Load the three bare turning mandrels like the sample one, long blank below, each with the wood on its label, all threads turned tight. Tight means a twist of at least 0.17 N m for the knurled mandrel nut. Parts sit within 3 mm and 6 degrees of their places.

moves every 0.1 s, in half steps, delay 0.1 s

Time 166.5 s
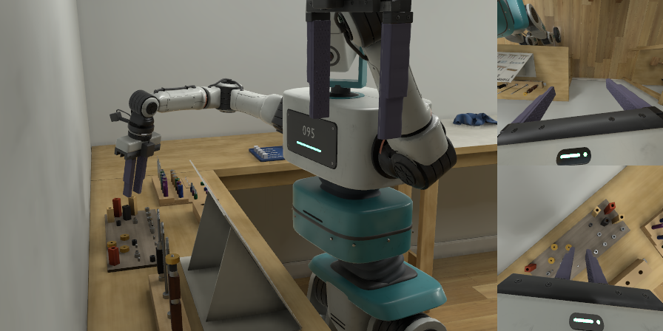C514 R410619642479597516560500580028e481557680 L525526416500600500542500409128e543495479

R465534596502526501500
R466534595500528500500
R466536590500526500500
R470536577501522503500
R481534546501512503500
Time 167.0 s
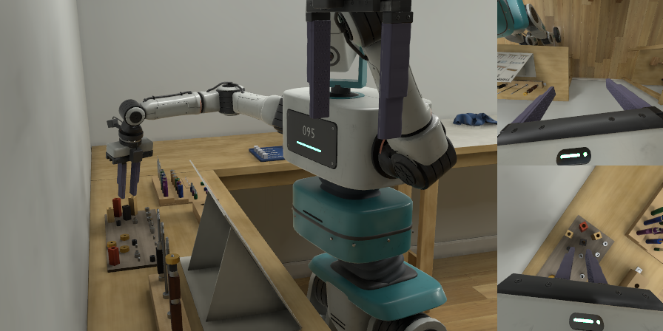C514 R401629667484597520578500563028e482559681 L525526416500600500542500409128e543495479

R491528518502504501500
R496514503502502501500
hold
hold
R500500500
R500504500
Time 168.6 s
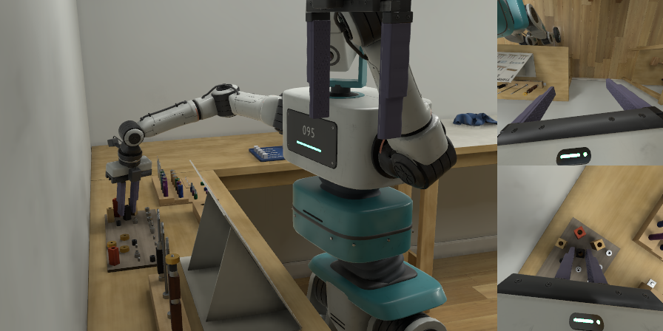C514 R399643670483596521578500563028e480559679 L525526416500600500542500409128e542495479

hold
hold
hold
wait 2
R500494500
R500480500
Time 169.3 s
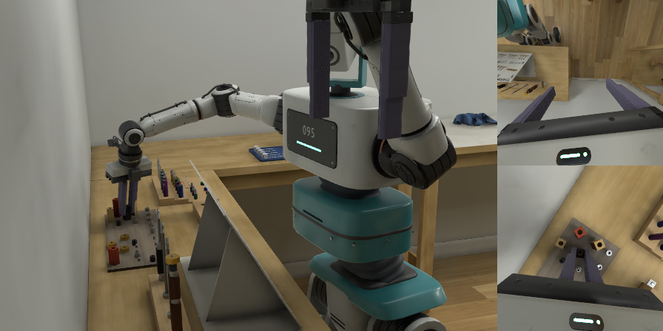C514 R399642670483596521578500563018e480559680 L525526416500600500542500409128e542495479

R502462492500498500500
R512446472500492500500
R522440448500484500500
R530446428500480500500
R534456414501476498500
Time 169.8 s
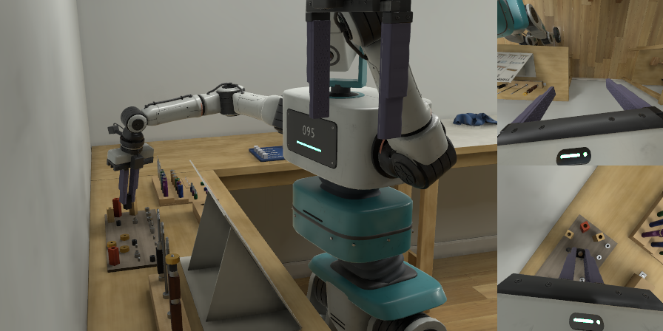C514 R403629659480596519571501571018e483559682 L525526416500600500542500409128e542495479

R538462412499476497500
R536462411498476499500
R536460411498474499500
R536460411499474497500
R535460413501476498500e478476482
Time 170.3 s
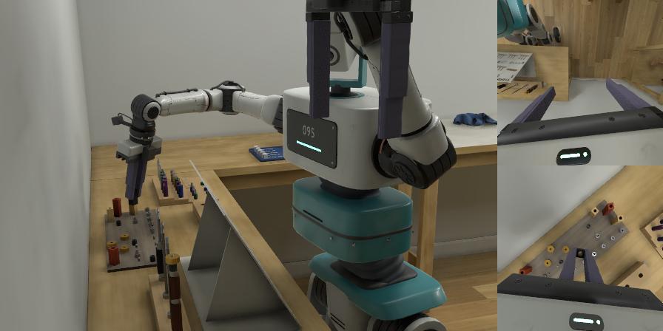C514 R413618635477596514552500586018e481557680 L525526416500600500542500409128e542495479

R536460411500476500500e473470478
R536460411498476499500
R537460413499476497500
R535460413499474497500
R536460411498474499500
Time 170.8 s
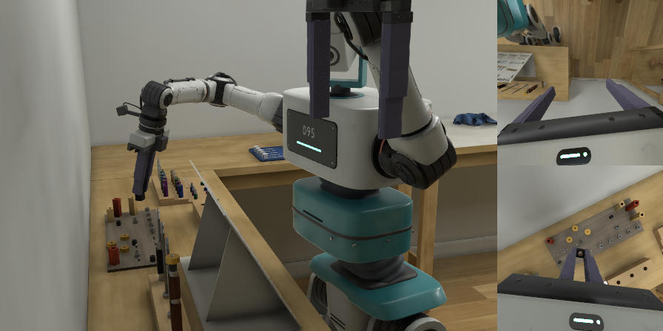C514 R423607611475596509530500595018e472549673 L525526416500600500542500409128e542495479

R536460411500476500500
R535460413500476500500e467452450
R536460411498474499500
R536460411498474499500
R536464411498476499500
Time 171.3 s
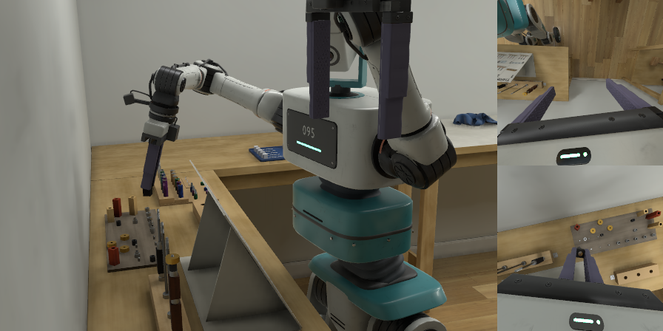C514 R433596586473596502507499600018e463538659 L525526416500600500542500409128e542495479

R537470409498476499500
R539478405498474499500e477462430
R537484404500474500500e480464425
R535492408500476500500e482474426
R532500420498478499500e486484435
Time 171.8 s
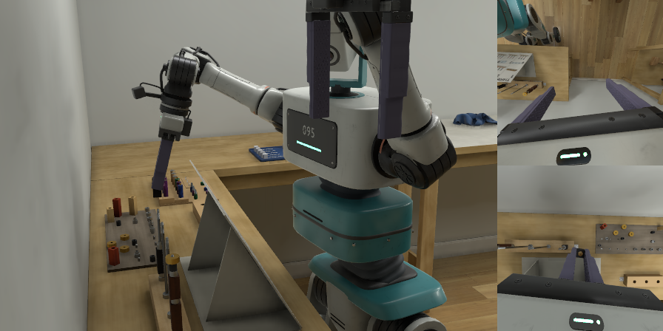C514 R444590561474596497484499599018e457528638 L525526416500600500542500409128e542495479

R523502442498484499500
R514502467498490499500
R506502488
hold
R500500500
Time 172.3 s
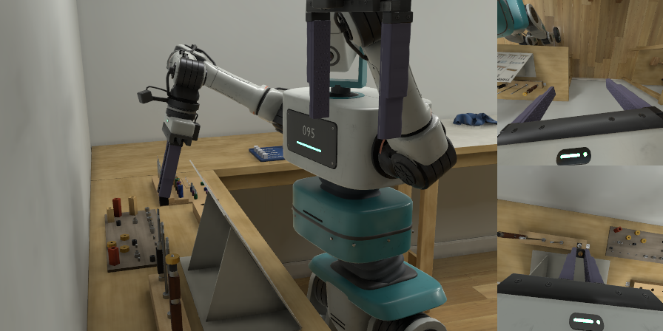C514 R447591552475597493475500597018e455527631 L525526416500600500542500409128e543495479

hold
R496500498
R487504498
R481508497
R484512496
R490516497499500502500
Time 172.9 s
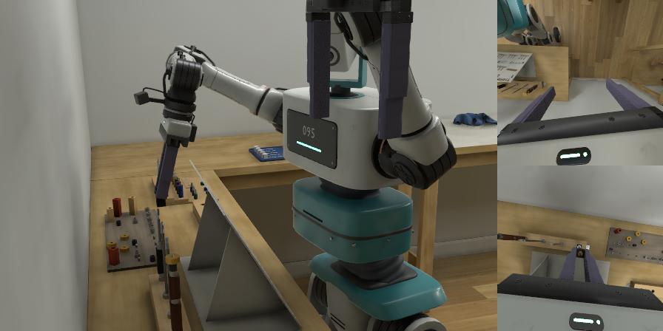C514 R444592552475597493475500597018e454528631 L525526416500600500542500409128e543495479

R496524498
R500538500
R500560500
R499572502e489526495
R500568500e491522495
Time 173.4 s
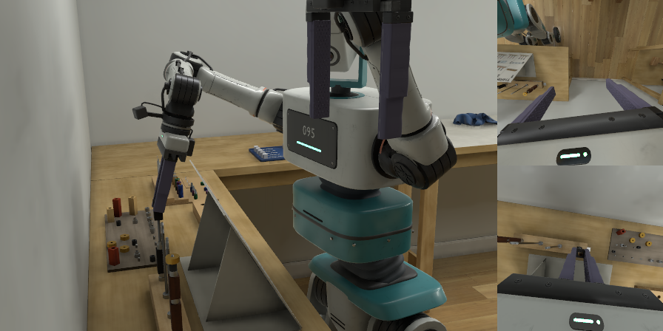C514 R444603551474596493475500597018e452534630 L525526416500600500542500409128e543495479

R500554500e493518492
R502536501
R500518500
R500508500
hold
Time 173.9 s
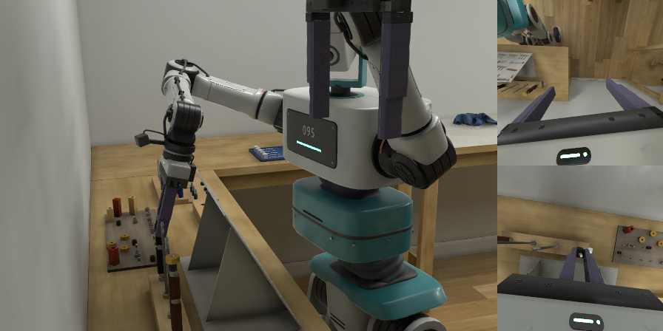C514 R444614551474596493475500597018e451537629 L525526416500600500542500409128e542495479

hold
R500500500500500500511
hold
hold
hold
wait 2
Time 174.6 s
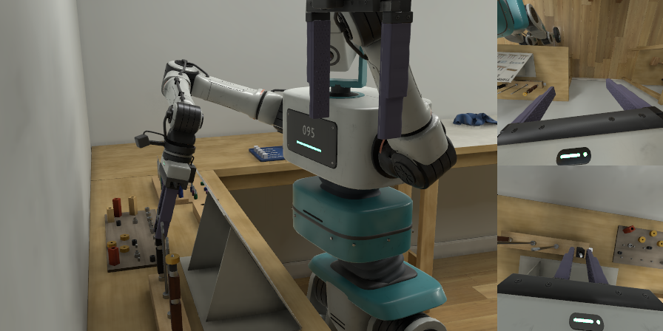C514 R444614551474596493475500597029e451537629 L525526416500600500542500409128e542495479

R500494500
R500480500
R500456500
R500428500
R498412508
R494416529500502500500
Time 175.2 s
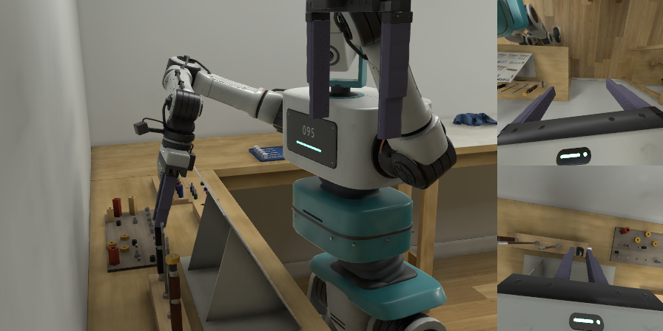C514 R444602551474596493475500597029e453532631 L525526416500600500542500409128e542495479

R489440553500506500500e522482549
R481480578500510500500e522504567
R477514594503514499500e521526582
R476530600503514499500e526536587
R477536598500514500500e531544585
